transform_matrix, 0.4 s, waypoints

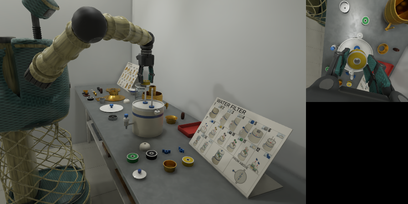R 620 -297 318, 1 0 -100, 100 4 1, 51. Base. Camera 204 -1388 557, 38 87 -31, 92 -38 4
matrix: -0.042 0.999 0.007 0.620 0.999 0.042 0.000 -0.297 0.000 0.007 -1.000 0.318; gripper: 0.051
base: 0.000 0.000 0.000

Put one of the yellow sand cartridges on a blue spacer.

matrix: -0.042 0.999 0.007 0.620 0.999 0.042 0.001 -0.297 0.001 0.007 -1.000 0.268; gripper: 0.041
